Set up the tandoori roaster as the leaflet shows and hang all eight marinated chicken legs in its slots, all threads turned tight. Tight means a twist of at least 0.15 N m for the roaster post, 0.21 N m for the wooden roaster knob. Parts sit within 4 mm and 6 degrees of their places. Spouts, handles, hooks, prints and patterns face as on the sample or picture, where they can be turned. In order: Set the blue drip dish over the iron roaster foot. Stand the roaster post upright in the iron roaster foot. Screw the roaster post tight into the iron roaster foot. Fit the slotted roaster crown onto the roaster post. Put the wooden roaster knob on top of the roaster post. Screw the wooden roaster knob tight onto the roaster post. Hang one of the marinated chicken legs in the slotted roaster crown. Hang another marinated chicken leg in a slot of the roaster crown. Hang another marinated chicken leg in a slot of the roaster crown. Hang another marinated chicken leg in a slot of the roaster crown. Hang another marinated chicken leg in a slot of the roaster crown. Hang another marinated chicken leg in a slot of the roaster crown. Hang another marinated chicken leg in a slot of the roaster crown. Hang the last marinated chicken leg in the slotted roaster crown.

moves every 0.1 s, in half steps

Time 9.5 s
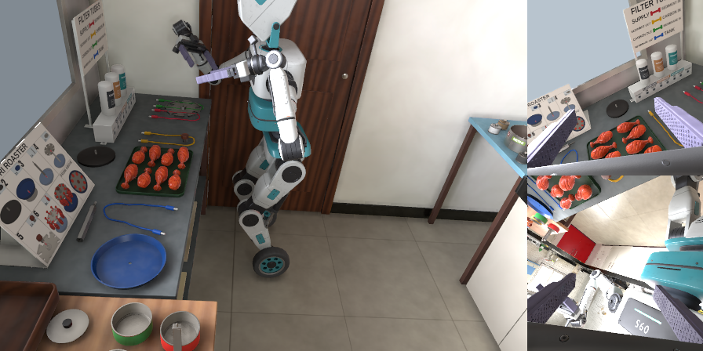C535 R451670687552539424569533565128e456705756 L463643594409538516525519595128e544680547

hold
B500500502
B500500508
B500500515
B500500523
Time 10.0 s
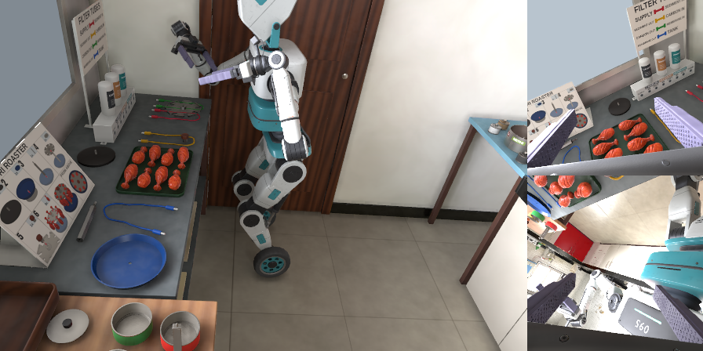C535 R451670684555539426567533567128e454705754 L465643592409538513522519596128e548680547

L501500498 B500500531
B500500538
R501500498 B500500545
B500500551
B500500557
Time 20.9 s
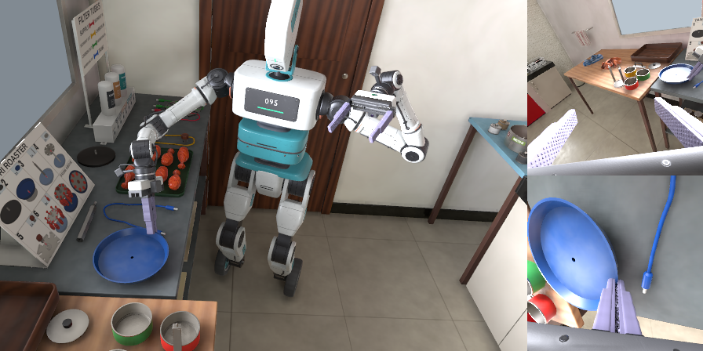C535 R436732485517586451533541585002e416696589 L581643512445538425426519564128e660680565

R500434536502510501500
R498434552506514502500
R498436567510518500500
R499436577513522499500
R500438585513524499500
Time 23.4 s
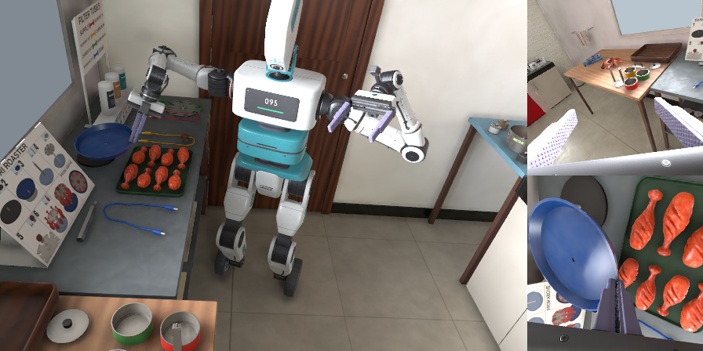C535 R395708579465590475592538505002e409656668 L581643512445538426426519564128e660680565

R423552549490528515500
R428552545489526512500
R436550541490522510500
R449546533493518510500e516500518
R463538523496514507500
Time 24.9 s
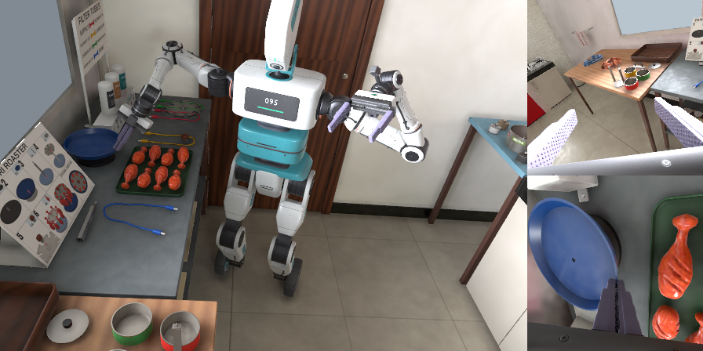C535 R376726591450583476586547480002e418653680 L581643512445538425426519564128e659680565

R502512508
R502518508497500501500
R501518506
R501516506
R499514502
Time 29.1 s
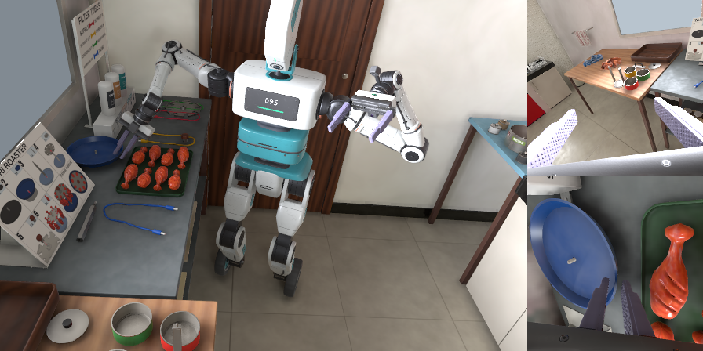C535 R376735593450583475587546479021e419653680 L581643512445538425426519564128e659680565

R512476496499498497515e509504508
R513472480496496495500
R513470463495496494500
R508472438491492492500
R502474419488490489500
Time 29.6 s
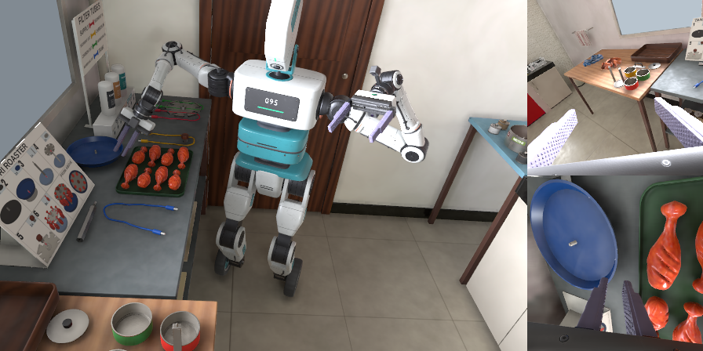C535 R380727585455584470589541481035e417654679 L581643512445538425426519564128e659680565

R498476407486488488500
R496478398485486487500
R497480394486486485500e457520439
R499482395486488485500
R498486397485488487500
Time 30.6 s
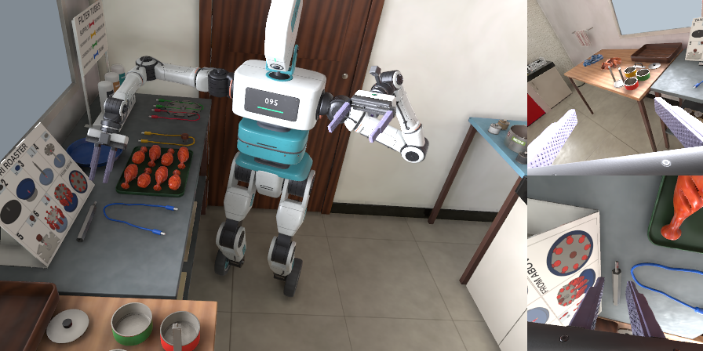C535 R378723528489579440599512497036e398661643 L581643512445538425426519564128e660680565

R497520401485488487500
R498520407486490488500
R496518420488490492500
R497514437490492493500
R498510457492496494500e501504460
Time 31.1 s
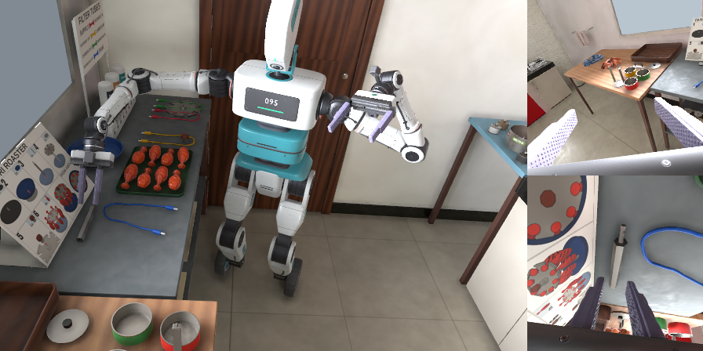C535 R378728505504572431600501507036e396665622 L581643512445538425426519564128e660680565

R500506476495498497500e501502477
R500502490
R499502497
hold
R500500500
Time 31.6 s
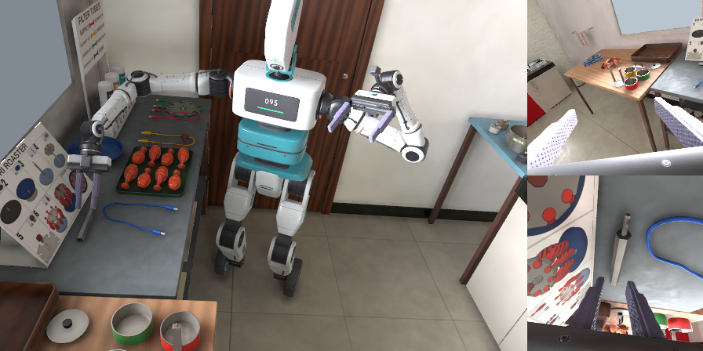C535 R378728501505571430600500508036e396666619 L581643512445538425426519564128e660679565

hold
hold
hold
R499502502
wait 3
R501506498
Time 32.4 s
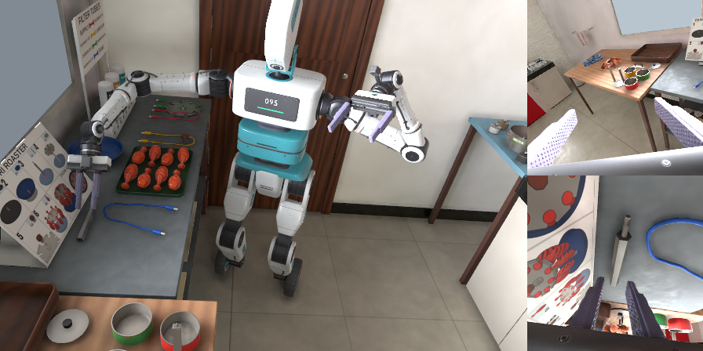C535 R377729501505571430600500508036e396666619 L581643512445538425426519564128e660680565

R502514494
R503526488
R501536484
R501536484
R502532487
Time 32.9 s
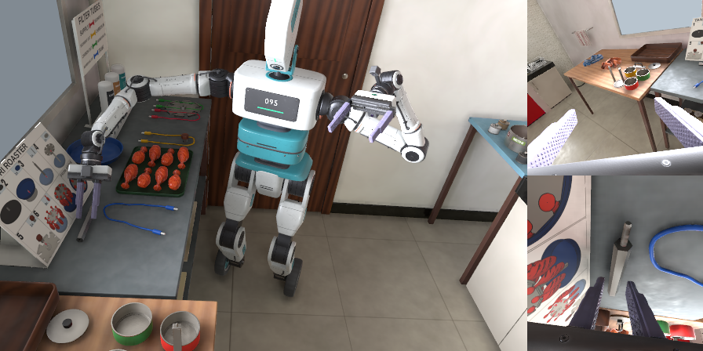C535 R378736498506571430600500508036e397669615 L581643512445538425426519564128e660680565

R502524489
R500520493
R500514493
R501508496
hold
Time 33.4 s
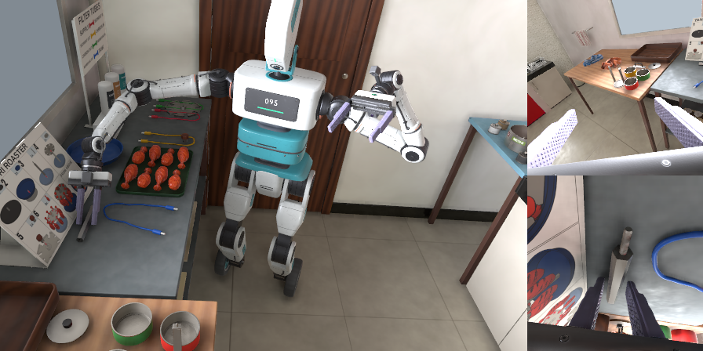C535 R378741496505571430600500508036e398671612 L581643512445538425426519564128e660680565

R500502500
hold
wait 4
R500498500
hold
hold
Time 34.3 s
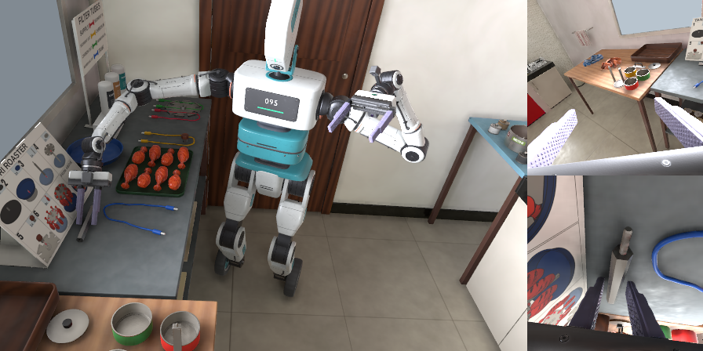C535 R378741496505571430600500508036e398671612 L581643512445538425426519564128e660680565

hold
R500500500500500500464
hold
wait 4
R500496500
R500490500
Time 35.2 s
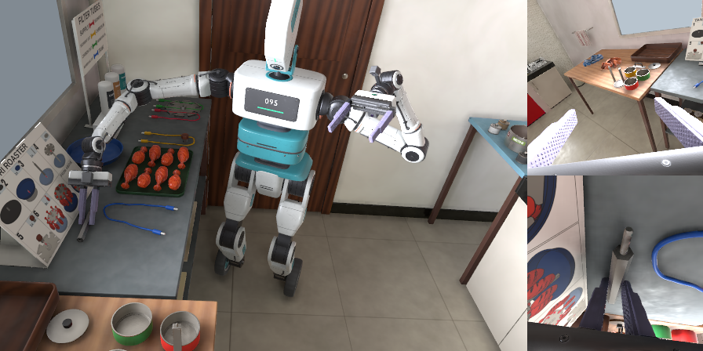C535 R378741496505571430600500508022e398671612 L581643512445538425426519564128e660680565

R499480502500498500500
R498468503501498503500
R497458512504496505500
R496454524508494506500
R492452536512490511500
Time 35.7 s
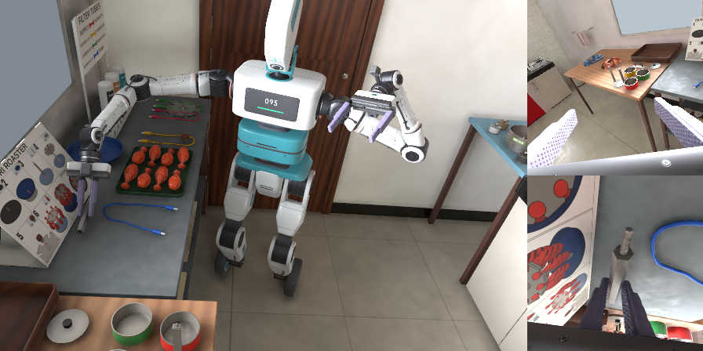C535 R378732499505573432599503511022e397667615 L581643512445538425426519564128e660680565

R490456547517486514500
R488462557522484517500
R487466561523482520500
R485466565524480521500
R484466566525480520500
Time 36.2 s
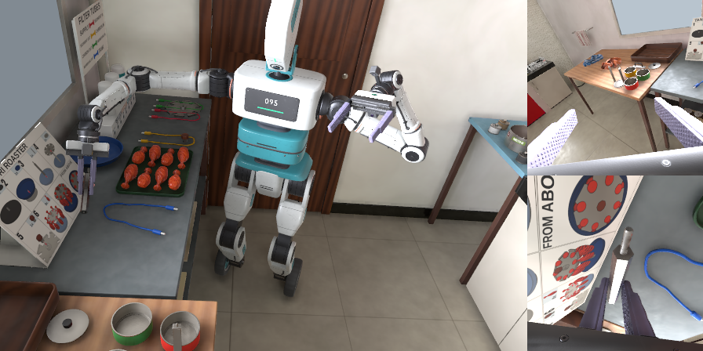C535 R375723513501585447595515526022e396661621 L581643512445538425426519564128e660680565

R485466565525482520500
R485464565524482521500
R484464566524480521500
R484464566524480519500
R484466566525482520500
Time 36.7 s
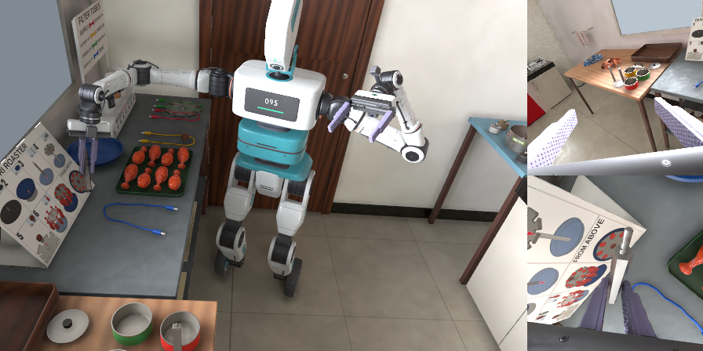C535 R370712533490594469584525549022e396658626 L581643512445538425426519564128e660680565

R485466565524482521500
R485468565524480521500
R483476568525480520500
R482486570525482520500
R481494571524482521500
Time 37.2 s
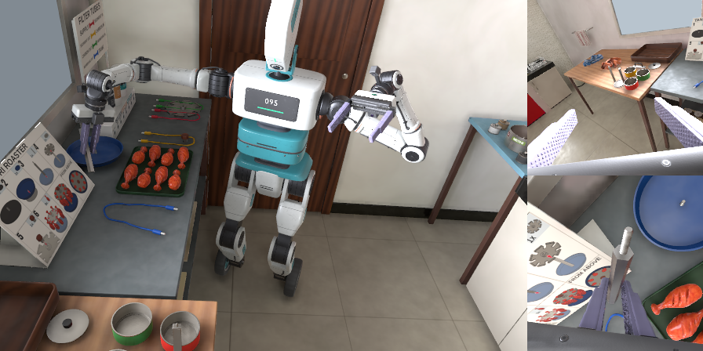C535 R365705552475596488568526569022e396657632 L581643512445538425426519564128e660680565

R481502571524482521500
R481508571525482520500
R481512571525482520500
R479512573525482520500
R479510573525482520500
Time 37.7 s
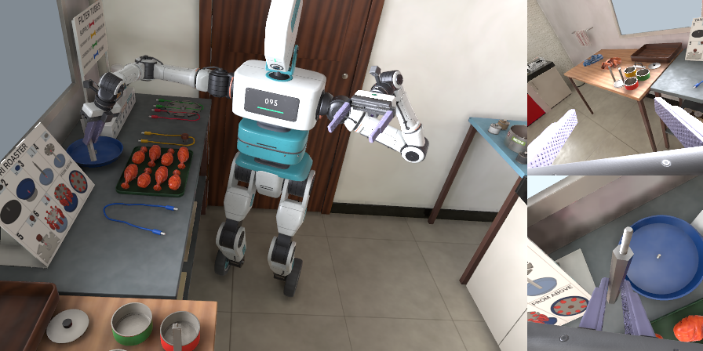C535 R359707572456590504549520585022e398659643 L581643512445538425426519564128e660680565

R481510571524482521500
R481510571524482521500
R481508571524482519500e518514551 Le500502500
R481510567522482517500
R483514556520484516500
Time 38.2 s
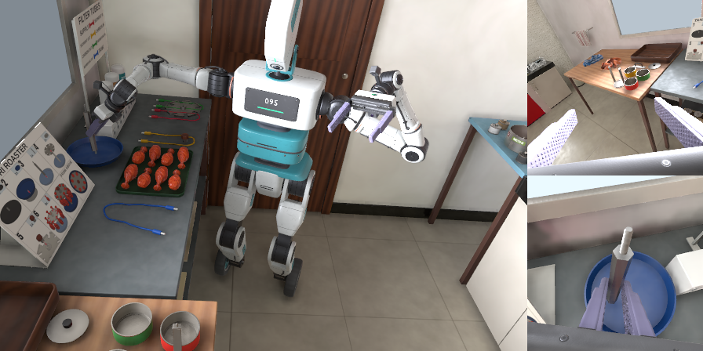C535 R353710591439578513530508595022e403662657 L581643512445538425426519564128e660680565

R487518547517488514500
R492516533512492511500
R495514521508496506500
R498510511503498502500
R499506502
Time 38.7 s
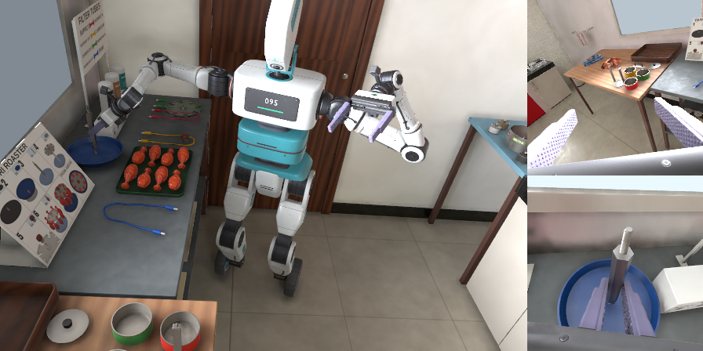C535 R351714600431571516523500597022e406662663 L581643512445538425426519564128e660680565

R500502500
hold
hold
R500502500
R500506500
R501508498
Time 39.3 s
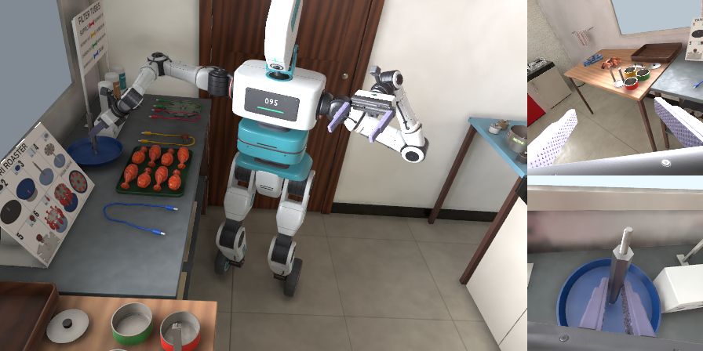C535 R351715600431571516523500597022e406662663 L581643512445538425426519564128e660680565

R501512498
R501512498
R500510500
R500508500
R500504500
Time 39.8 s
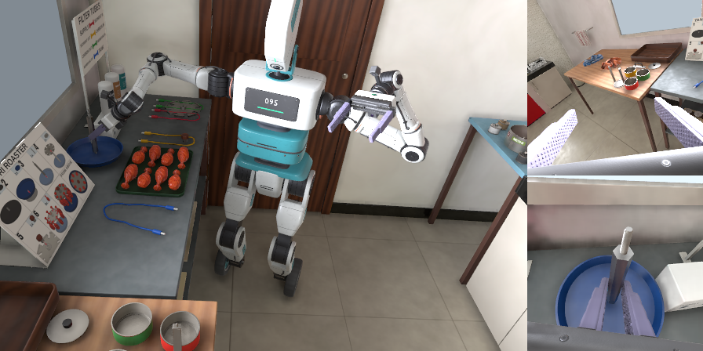C535 R351719599431571516523500597022e405662663 L581643512445538425426519564128e660680565

R500502500
hold
hold
hold
R502500501
R502502501499500502500
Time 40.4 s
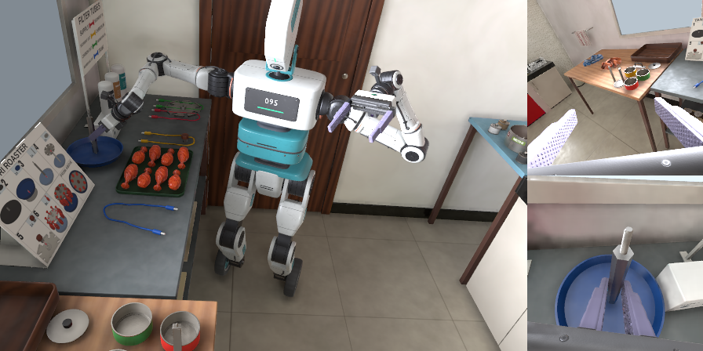C535 R351719599431571516523500597022e405662663 L581643512445538425426519564128e660680565

R500504500
R500506500500500500514
hold
hold
hold
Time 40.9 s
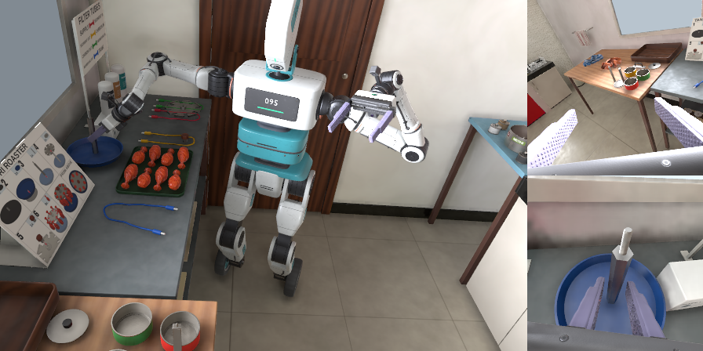C535 R351720599431571516523501597036e406662663 L581643512445538425426519564128e660680565

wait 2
R506498499
R512494496
R523488494
R533480494
R542466495e501510498
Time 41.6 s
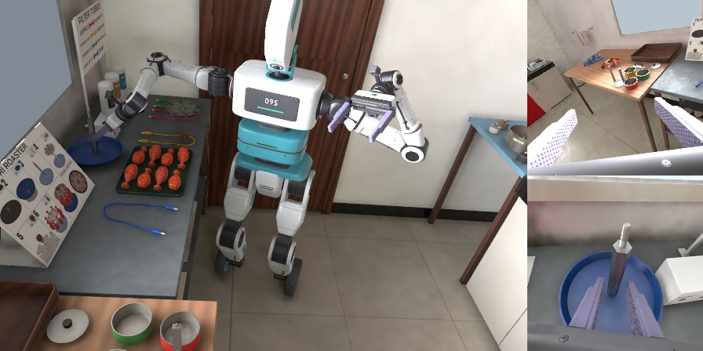C535 R356717598431571515523501597036e405661663 L581643512445538425426519564128e660680565

R547452495
R547436498
R544426499
R533436501
R523454501
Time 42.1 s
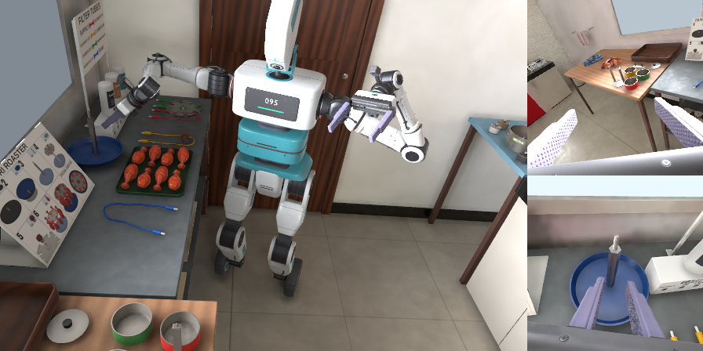C535 R368701598431571515522501597036e405663662 L581643512445538425426519564128e659680565

R519462504e495486494
R521462502e498464496 Le500500500
R521460502e501448498 Le502500501
R522460500e502448497
R520456499e504446498
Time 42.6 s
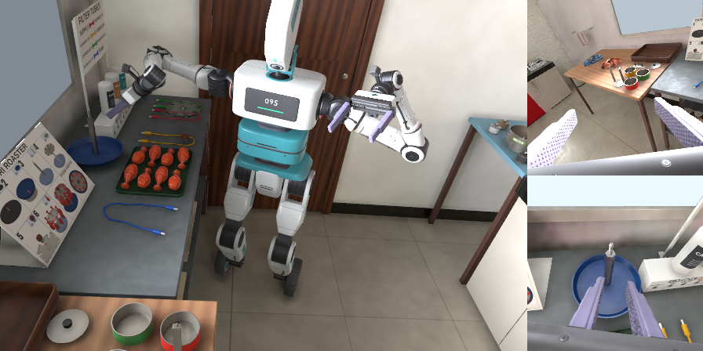C535 R374690598431571516522500597036e405653661 L581643512445538425426519564128e660679565

R520456499e507444500
R525452502e512442501
R532440503e517434500
R540432501e523426499
R552432502e532418500
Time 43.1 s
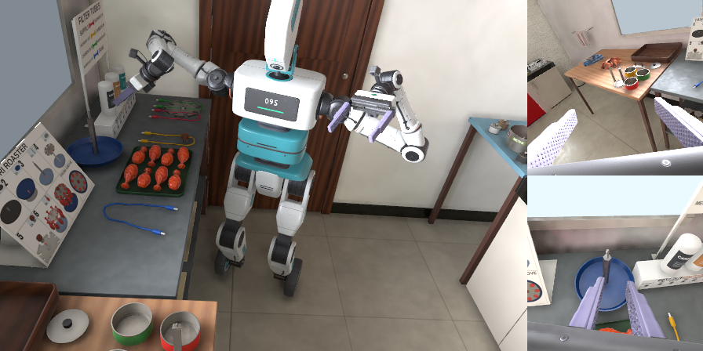C535 R382675599431571516523500597036e409636660 L581643512446538425426519564128e660679565

R564436502e548404504
R575446503e569392506
R584458504e582396507
R580468503e570422504
R570476504
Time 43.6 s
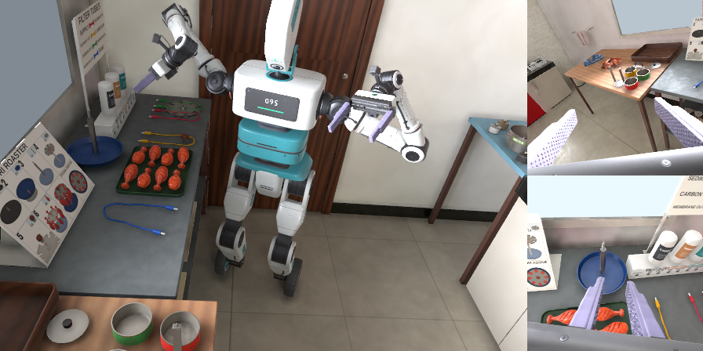C535 R403661600431570516522500597036e426610660 L581643512446538425426519564128e660679565

R549484502
R529490503
R513496502
hold
hold
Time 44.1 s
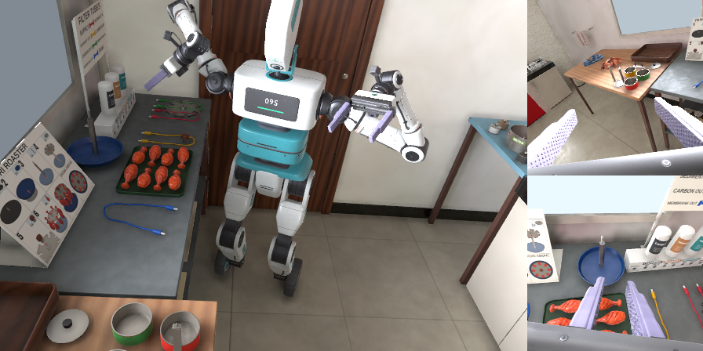C535 R411659600431571516523501597036e430605660 L581643512445538425426519564128e660679565

hold
hold
R500494500 L500496500
R500482500e501484503 L500482500e500482500
R500468500e499468502 L500468500e498468499
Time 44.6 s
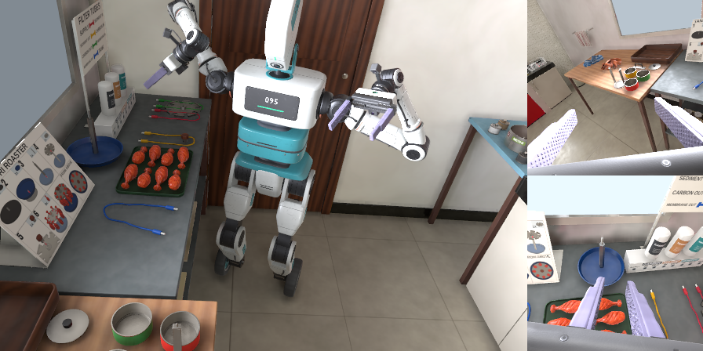C535 R411657600431571516523500597036e431604660 L581641512445538426426519564128e660678565

R500464500e499460502 L500464500e498466499
R500472500e499468502 L500472500e497472501
R500486500e499484502 L500486500
Re499496502
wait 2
B500500499
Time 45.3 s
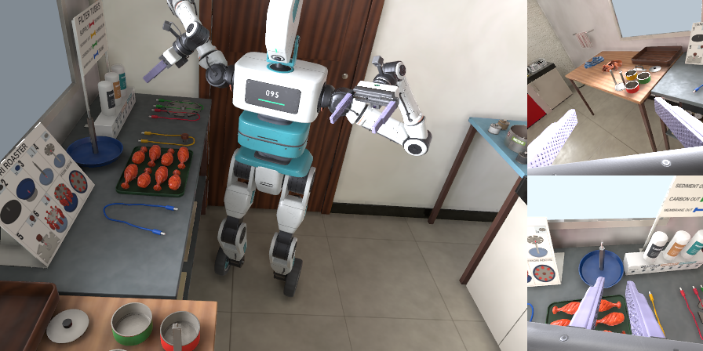C535 R411651600431571515523501597036e430597660 L581635512445538425426519564128e660672565

B500500495
B500500490
B500500484
B500500478
R499500502 B500500472
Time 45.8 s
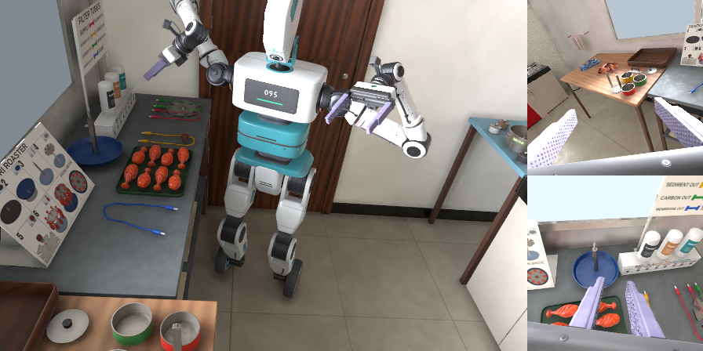C535 R410651605432571518526501596036e432597665 L577635510443538428428519567128e657672559

B500500466
L498500499 B500500461
B500500456
B500500451
B500500447
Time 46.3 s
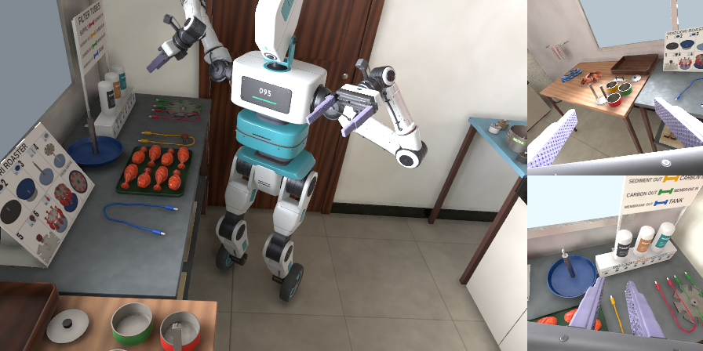C535 R409651626436571529542501591036e441598681 L558635505431538438440519578128e646672540

L499500502 B500500443
R502500501 B500500438
B500500434
B500500431
R499500502 B500500428
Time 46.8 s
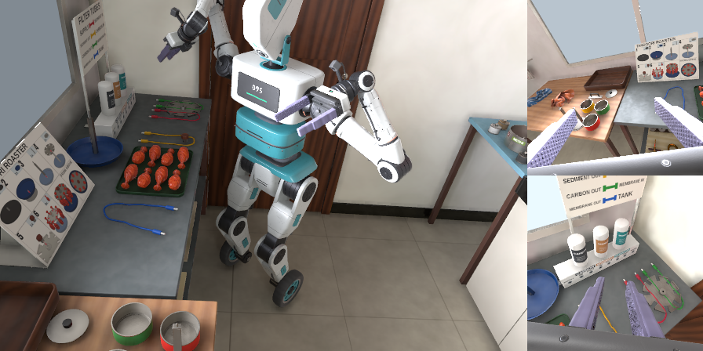C535 R414651657445571544563501578036e458598702 L529635503418538457461519590128e623671516

B500500425
B500500422
B500500420
B500500419
B500500418
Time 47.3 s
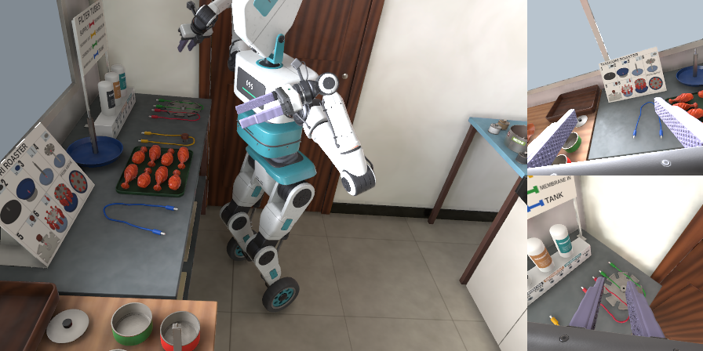C535 R431651691460571558583501556036e486598721 L494635510409538483490519598128e588671495

B500500417
B500500416
B500500416
B500500416
L500500500 B500500417
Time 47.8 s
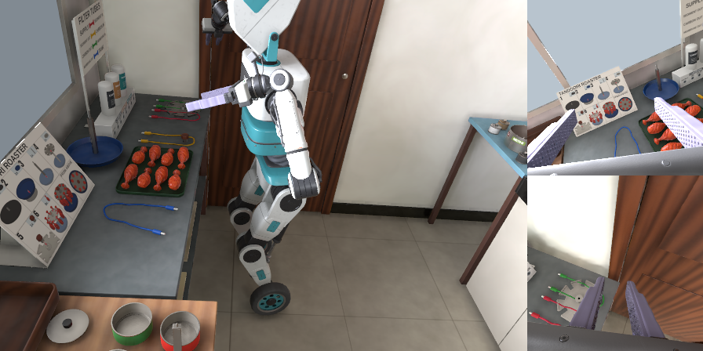C535 R459651721481571568597501526036e521598732 L461635529409538513522519596128e545671484

B500500419
B500500421
B500500422
B500500424
B500500427
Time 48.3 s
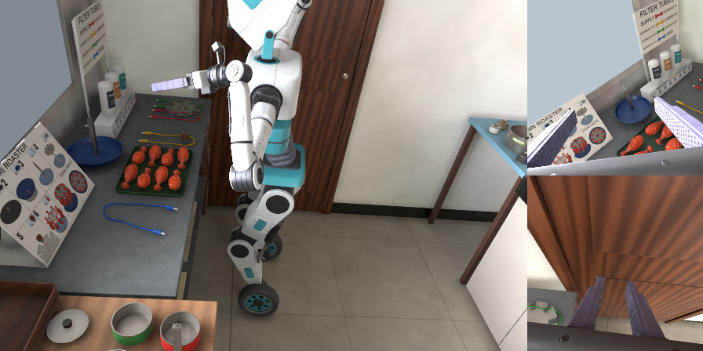C535 R493651739502571570600501496036e555598731 L437635555417538540550519585128e503671488

B500500431
B500500434
B500500437
B500500441
B500500446
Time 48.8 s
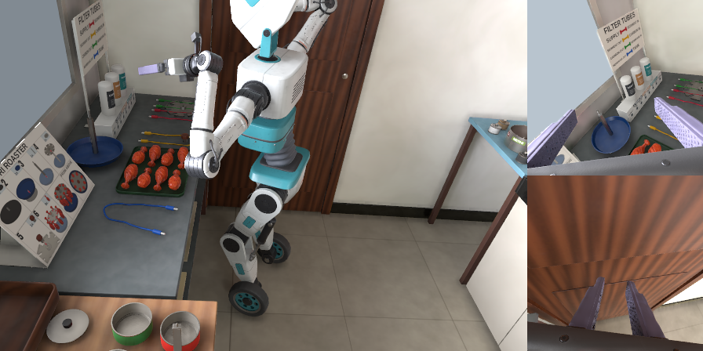C535 R524651746520571568596501471036e582598722 L424635582429538559569519570128e471671500

B500500451
R498500499 B500500456
B500500461
B500500466
L501500498 B500500471
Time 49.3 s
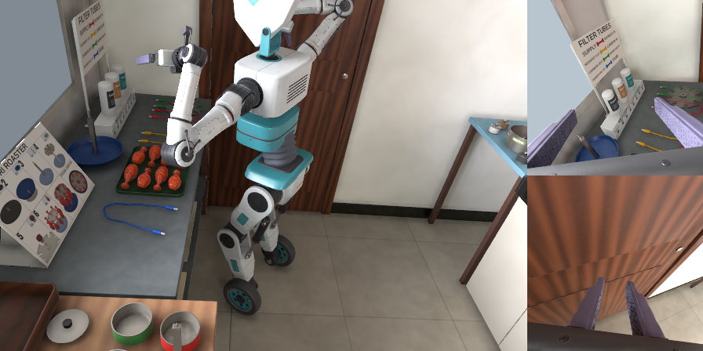C535 R544651746531571563590501456036e598598713 L419635601440538570580519557128e452671512

B500500477
B500500483
R497500501 L499500497 B500500489
B500500494
hold
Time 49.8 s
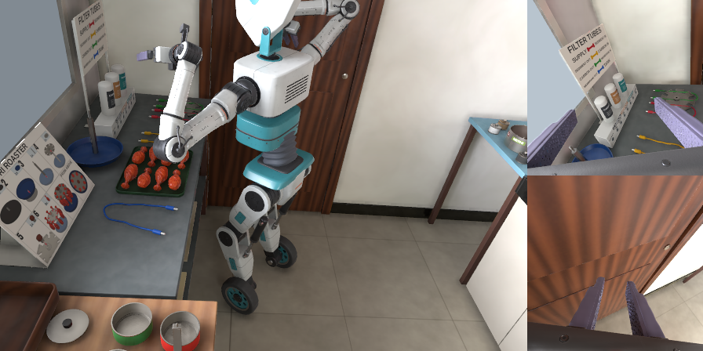C535 R551651745535571561587501450036e603597709 L418635607444538574583519553128e446672517

hold
hold
hold
L499500502501500498500
L499502502502500497500
L498504503503500492500
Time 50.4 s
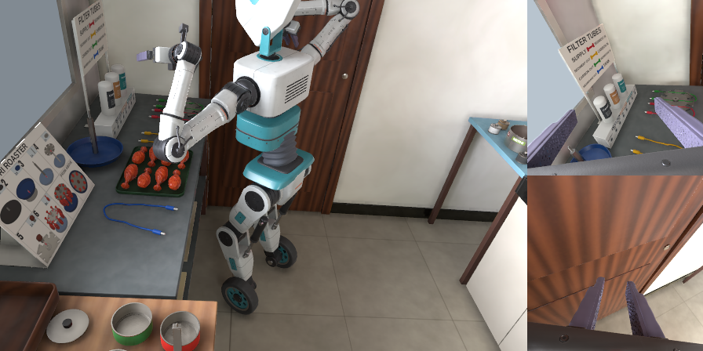C535 R552651745535571561587501450036e603597709 L418635608445539574583517553128e446672517

L497504505502500489500e492498504
L494504505503500488500
L493506507507500486500e493504510
L494508508507500483500e488510511
L493508510506502480500e488504511
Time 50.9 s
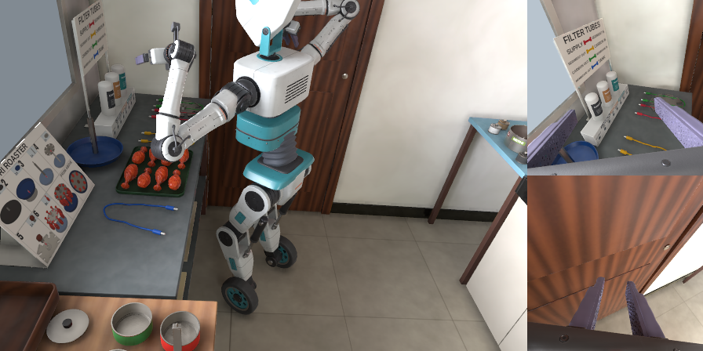C535 R552651745535571561587501450036e603597709 L416637610451542576585502553128e444673519

L491510513509500477500e489502512
L490512515508500474500e487506513
L490514518506500473500e485500514
L491514520507500471500e484500516
L491514520507500468500e482500519
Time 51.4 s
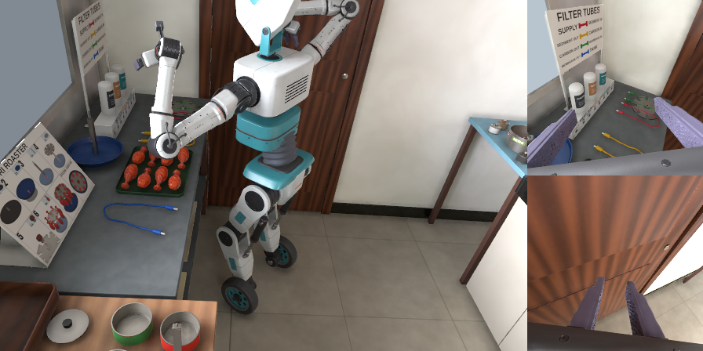C535 R552651745535571561587501450036e603597709 L414640614462547579583479552128e440673523

L491518523505500467500e482498519
L492520526504498466500e479498520
L493520529502498465500e477498523
L491520530501498462500e478496521
L490524532500498461500e478494526
